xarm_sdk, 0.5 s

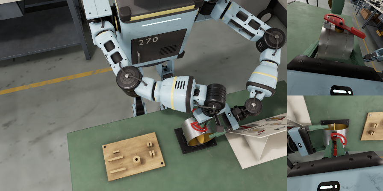R 517 68 195, -2 1 -100, 19 -98 -1, 11. L 497 109 106, -1 -92 -39, -100 0 1, 90. Base. Camera 882 -265 1097, -53 12 -84, 26 97 -2
right.set_servo_cartesian([516.7, 67.5, 194.6, -179.3, 0.8, 11.1])
right.set_gripper_position(84)
left.set_servo_cartesian([496.8, 109.4, 106.4, 179.0, -67.2, -89.3])
left.set_gripper_position(694)
base.move(0.0, 0.0, 0.0)

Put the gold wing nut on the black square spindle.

right.set_servo_cartesian([530.4, 68.8, 179.5, -179.3, 0.9, 11.0])
right.set_gripper_position(0)
left.set_servo_cartesian([496.8, 109.4, 106.4, 178.9, -67.2, -89.2])
left.set_gripper_position(617)
